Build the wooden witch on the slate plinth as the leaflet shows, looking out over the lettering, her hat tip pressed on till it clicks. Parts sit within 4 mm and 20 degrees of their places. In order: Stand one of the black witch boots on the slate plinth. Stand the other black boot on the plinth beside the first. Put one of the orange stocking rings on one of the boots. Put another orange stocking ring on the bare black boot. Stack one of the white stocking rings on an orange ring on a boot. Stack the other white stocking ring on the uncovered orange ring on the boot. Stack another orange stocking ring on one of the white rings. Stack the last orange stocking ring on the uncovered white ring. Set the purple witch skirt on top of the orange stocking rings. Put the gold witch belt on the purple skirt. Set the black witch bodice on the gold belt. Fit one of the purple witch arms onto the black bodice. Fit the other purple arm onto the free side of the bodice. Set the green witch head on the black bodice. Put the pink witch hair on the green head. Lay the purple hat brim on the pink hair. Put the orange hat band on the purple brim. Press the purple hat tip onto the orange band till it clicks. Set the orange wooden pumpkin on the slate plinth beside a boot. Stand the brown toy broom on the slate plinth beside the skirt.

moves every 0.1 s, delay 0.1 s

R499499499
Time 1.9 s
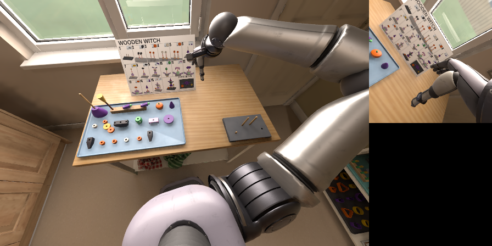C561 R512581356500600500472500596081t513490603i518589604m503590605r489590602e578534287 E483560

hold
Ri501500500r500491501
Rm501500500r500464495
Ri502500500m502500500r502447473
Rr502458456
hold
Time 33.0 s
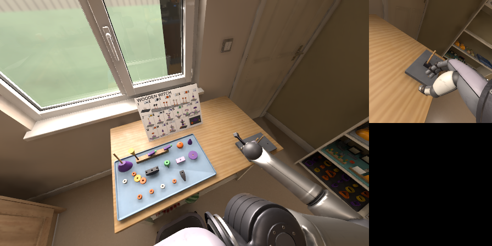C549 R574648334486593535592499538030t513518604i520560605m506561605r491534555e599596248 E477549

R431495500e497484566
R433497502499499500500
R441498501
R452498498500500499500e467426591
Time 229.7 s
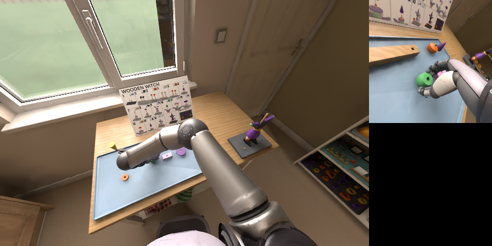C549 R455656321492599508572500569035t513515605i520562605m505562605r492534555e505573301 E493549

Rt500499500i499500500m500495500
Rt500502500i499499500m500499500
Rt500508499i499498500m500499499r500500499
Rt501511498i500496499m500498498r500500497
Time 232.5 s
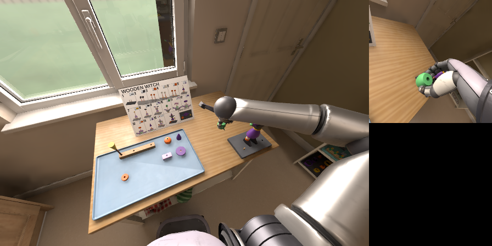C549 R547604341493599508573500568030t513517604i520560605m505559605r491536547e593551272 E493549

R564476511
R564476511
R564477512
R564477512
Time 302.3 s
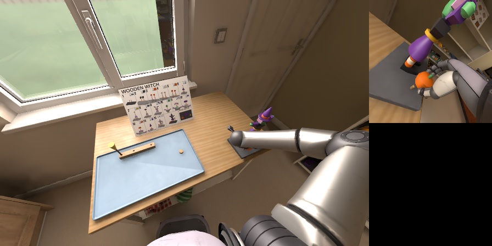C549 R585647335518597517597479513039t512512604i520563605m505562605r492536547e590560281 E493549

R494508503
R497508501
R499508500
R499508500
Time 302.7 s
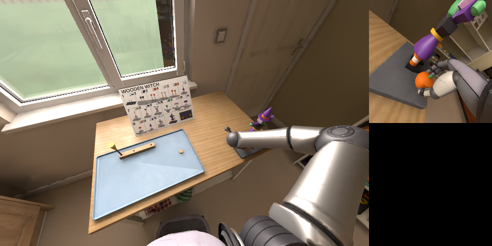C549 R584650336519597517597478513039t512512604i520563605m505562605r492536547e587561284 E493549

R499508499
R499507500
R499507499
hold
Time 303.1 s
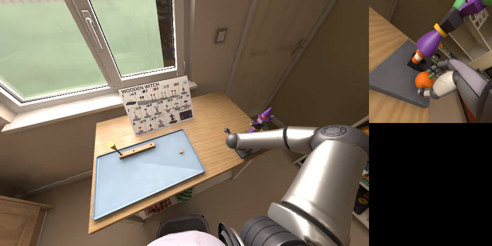C549 R584653336519597517597478513039t512512604i520563605m505562605r492536547e586562285 E493549

hold
hold
hold
Rt500506499i500497499m500497499
R499499499t499500500i500499500m500499500
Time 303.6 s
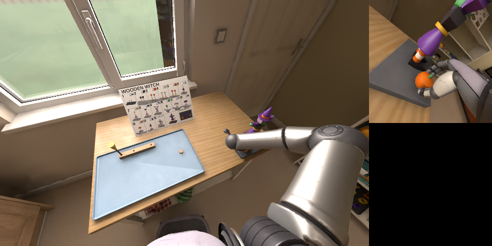C549 R584653336519597517597478513039t512512604i520563605m505563605r492536547e586563286 E493549

R499498499t500499500i500501500m500501500
R499497498t500497500i500503500m500503500
R498494496t500497500i500504500m500504500
R497490492t500493500i500509500m500509500r500499502
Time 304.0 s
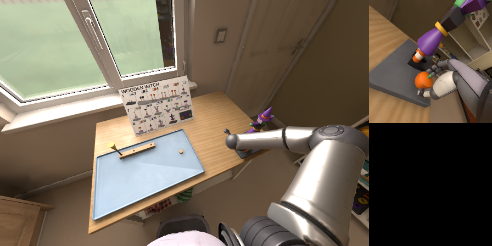C549 R583653336519597517597478514045t512509604i520566605m506566605r492536547e587562285 E493549

R494479486500499500500t501495500m500509500r500499504e512494484
R487471481500497500500r500499504e515491479
R470468484500491501500r500499505e510488484
R452472491500484501500r500499504
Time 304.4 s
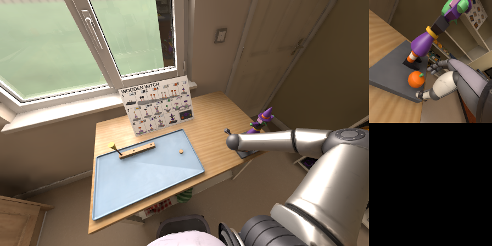C549 R579645331518597518596479517058t513504604i520574605m506574605r492534552e590559280 E493549

R439477500500479502500r500499504
R433481505499477502500t500501500
R431484508499477502500r500500501
R430485508499477502500e470487523
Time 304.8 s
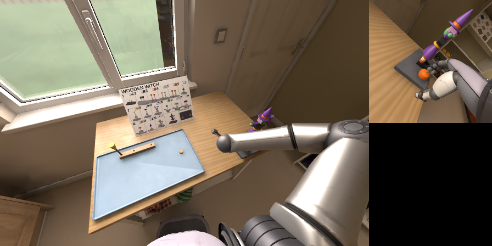C549 R558638332511597521589481541057t513504604i520574605m506574605r492534555e584554285 E493549

R430486508499477502500e469489522
R429486506499477502500e467490521
R430487503498477502500e467490519
R429487500498476502500
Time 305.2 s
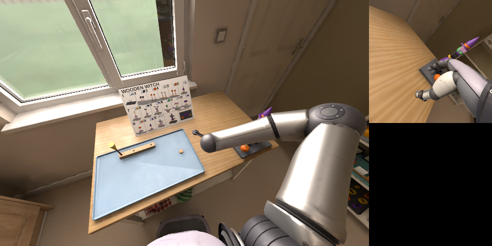C549 R535633334504597522576483563057t513505604i520574605m506574605r492534555e573550292 E493549

R430488497498476502500
R430488494498476502500
R430487491498476502500
R431487489498476502500e468494510
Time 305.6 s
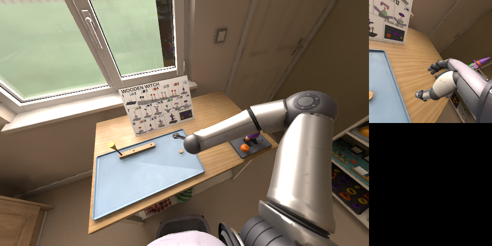C549 R511629333496598519556486582057t513505604i520574605m506574605r492534555e561546297 E493549

R432487488498475502500
R434488488498475502500
R435489488498475502500
R435489490498475502500
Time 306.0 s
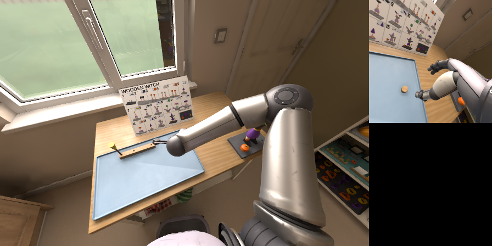C549 R489626329489598515530489595057t513505604i520574605m506574605r492534555e550544300 E493549

R434490491498475501500
R433489493498475501500e468502504
R431490495497475501500e467505504
R431490496497475501500e466506503
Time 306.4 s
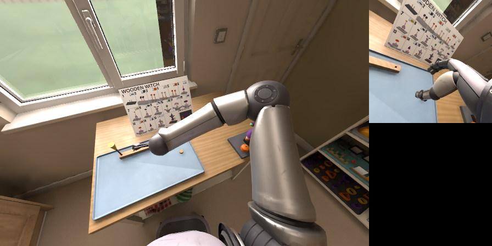C549 R466622327485599508502492600057t513505604i520574605m506574605r492534555e539544301 E493549

R430490497498475500500e464507502
R430491497498475500500e462510501
R429491498498475500500e461513500
R430492498498476500500e459516499
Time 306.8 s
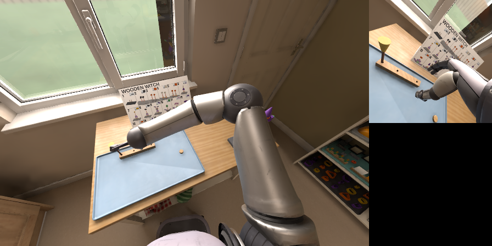C549 R443619326484599500473495596057t513505604i520574605m506574605r492534555e526547302 E493549

R430492499498476500500e457519497
R431495498498476500500e456523495
R438499499498478500500e458527494
R448504499498482500500
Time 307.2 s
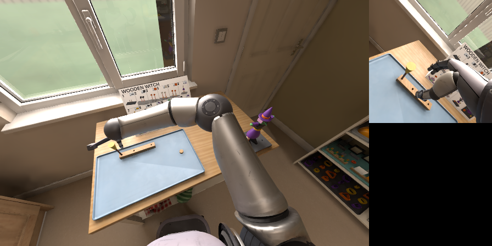C549 R420618325486599494448498585057t513505604i520574605m506574605r492534555e511554300 E493549

R466511499499488500500
R482515499
R493512500
R498506500
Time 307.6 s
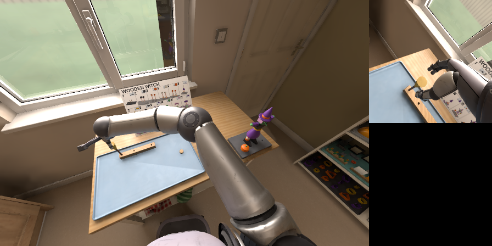C549 R411622325487599491439499579057t513505604i520574605m506574605r492534555e504561299 E493549

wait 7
R501500499
hold
hold
hold
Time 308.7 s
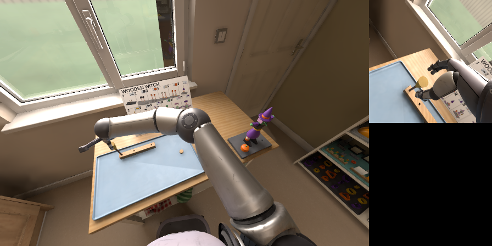C549 R411623325487599491439499579057t513505604i520574605m506574605r492534555e504561299 E493549

R500508502501499501500t500505500i500496500m500496500
R500515504i500495500m500495500
R500520503501499501500t500505500i500495500m500495500
R500518502t500504500i500499500m500498500
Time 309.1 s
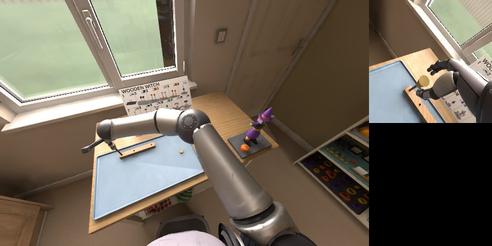C549 R411626326486599492438498579048t513509604i520569605m506570605r492534555e504563299 E493549

R500512500t500508500i499497500m500496500r500500498
Rt500502500i500498500m500499500r500501500
Rt500498500i500499500r500500501
hold
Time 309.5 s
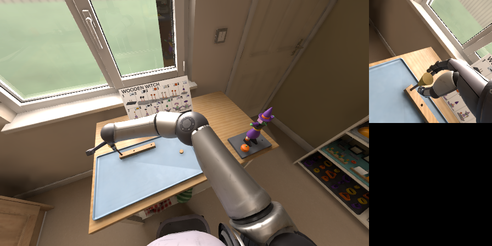C549 R411630326486599492438497579043t513513604i520567605m505568605r492534555e503564299 E493549

hold
hold
Rt500509500i500491500m500491500
Rt500504500i500498500m500498500
Rt501516497i499492499m500493498r500500498
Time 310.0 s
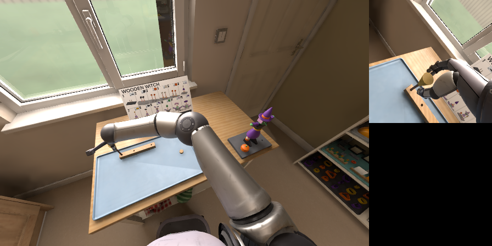C549 R411630326486599492438497579037t513514605i520563606m506564606r492534556e503564299 E493549

Rt500504500i500494500m500494500r500500499
Rt499502500i500495500m500495500r500500501
Rt499500501i500497500m500496501r500500501
Rt500510498i499494499m500495499r500500499
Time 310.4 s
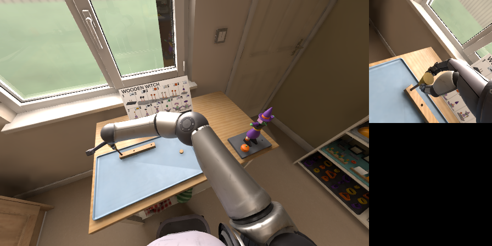C549 R411630326486599492438497579025t513521604i520558605m505558605r492534555e503564299 E493549

Rt500501500i500499500m500499500r499500500
Rt501507499i500496499m500496499r500500499
Rt502515496i499491498m499492497r500500498
R500494499t502514496i499492498m499493498
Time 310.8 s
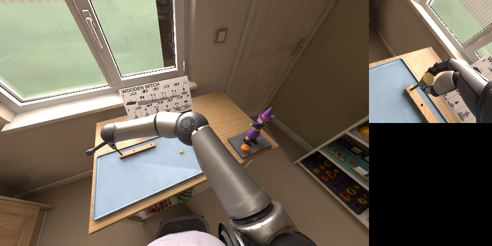C549 R411630326486599492438497579020t513523604i520556605m505556605r491534555e503564299 E493549

R500485499t501511497r500500498e504496501
R502472498t501507498i500495499m500497499r500500498
R505461498t500505499i500496499m501498499r500500498
R519461499500502500500t500503500m501499500r500500498
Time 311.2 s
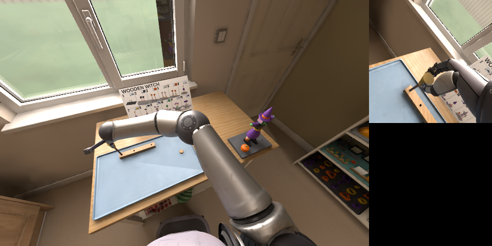C549 R411624326486599492438497579019t513523604i520556605m505555605r492534552e505561299 E493549

R539471499500504500500t500502500i499497500m500499500r500501498e539470508
R559483500500506500500i499498500m500499500r500501499e554472511
R569490500499507501500t501502500m499500500r500501501e563475510
R573494500499507501500m500501500r500500502e565479506
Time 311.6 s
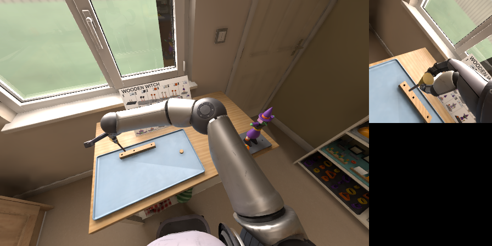C549 R425615326485599493442497582021t512522605i520555606m505555605r492535550e521551302 E493549

R573496500499507500500t500501499i500499499e565483502
R573497500499508500500m500499500r500499502e565487497
R573498500499508500500m500499500e565490493
R573499501499508500500t501501500i500499500r500500502e566494488
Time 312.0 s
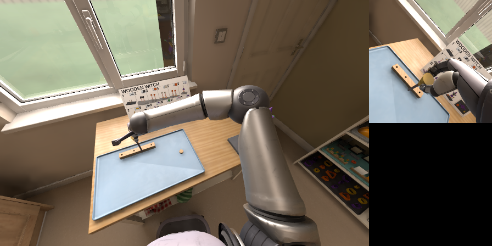C549 R449613327483598494450497586022t512521604i520556605m505555605r492534552e542546302 E493549

R573499502499507499500t501503500e566498484
R573499504499507499500t501505500i500498500m500498500r500501500
R572499505499508499500t500503500r500500499
R571499508499508500500m500499500
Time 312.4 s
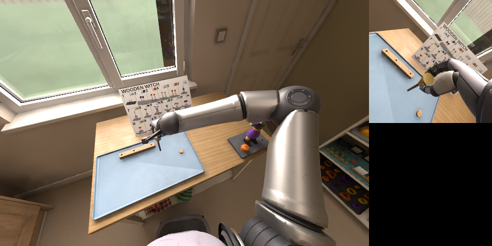C549 R474613328483598495457498590021t513522605i520556605m505555606r492535553e564546295 E493549

R571500510499508500500
R571500511499507500500t500502499e558518463
R571500510500507500500i499499500r500500501e554522460
R570500509500507500500t500501500e551525456
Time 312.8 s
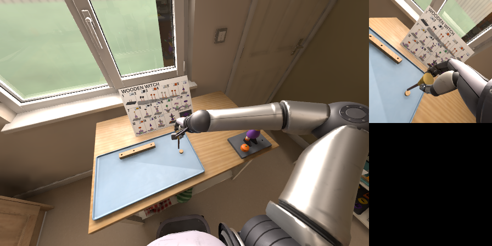C549 R498613332482598495466498594021t513522604i520556605m505555606r492534553e584551283 E493549

R571500507500507500500m500500499e546530453
R571500503499507500500e541535450
R571500501499507499500e537542448
R571501497499507500500
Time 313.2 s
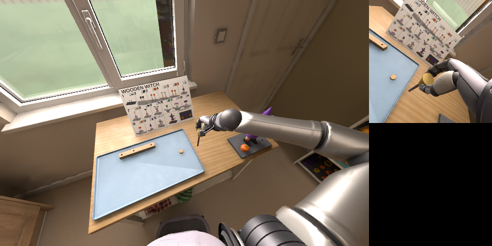C549 R522613334481598497473498596022t512521605i520556606m505555605r492534554e599562267 E493549

R571502494499507500500r500500501
R571502490499507500500
R571502488500507500500
R570502489500508500500
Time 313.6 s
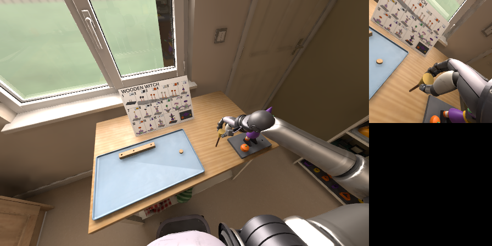C549 R546613332480598497481499598022t512521605i519556606m505555605r492534554e605580249 E493549

R571502490499508499500
R571502492499508499500
R572502494499508500500
R572503496500508500500
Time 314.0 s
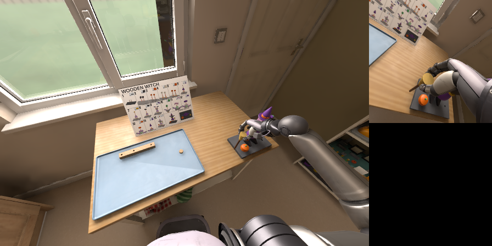C549 R570614329480598499490499600022t512521605i519556606m505555605r492534555e604592237 E493549

R572503497500508500500
R572503498500508500500
R572504499499508500500e499503500
R571504500499507500500e500500504
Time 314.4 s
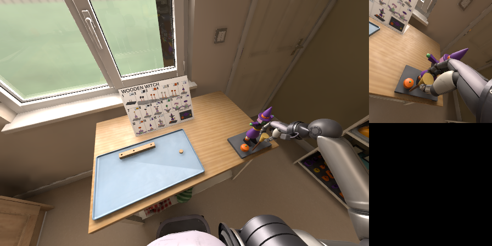C549 R595615328479598501500499600022t512521605i519556606m505555605r492534555e603595234 E493549

R571505501499507500500e502495510
R566505507500507499500e504487516
R558505518500507499500e505479526
R537504534500506499500
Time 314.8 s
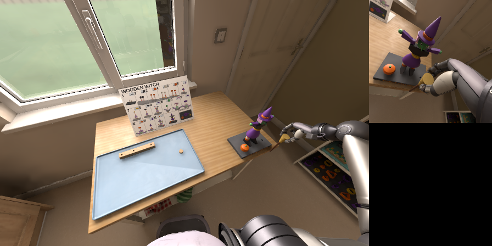C549 R618617329478598502508500600022t512521605i519556606m505555605r492534555e604591239 E493549

R510501549
R490501556
R481502554
R482508542
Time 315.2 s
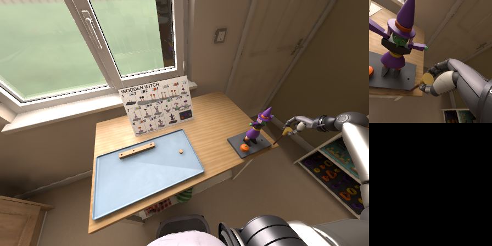C549 R623619344479598502511501599022t512521605i519556606m505555605r492534555e604576253 E493549

R487513526
R492514513
R496509504
R498504501
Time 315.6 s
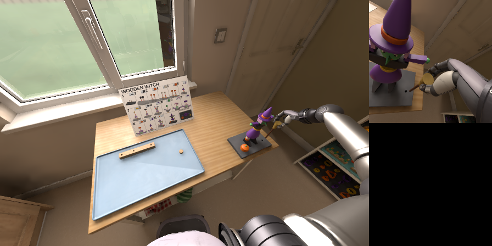C549 R619623353479598502512501599022t512521605i519556606m505555605r492534555e603570260 E493549

hold
hold
hold
hold
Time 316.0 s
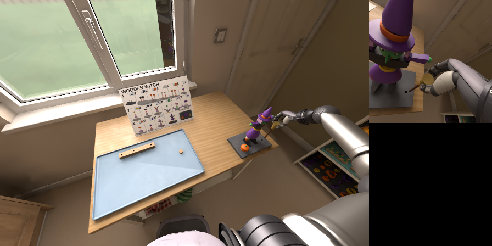C549 R619623354479598502512500599022t512521605i519556606m505555605r492534555e602570260 E493549

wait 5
R497499499
hold
hold
hold
hold
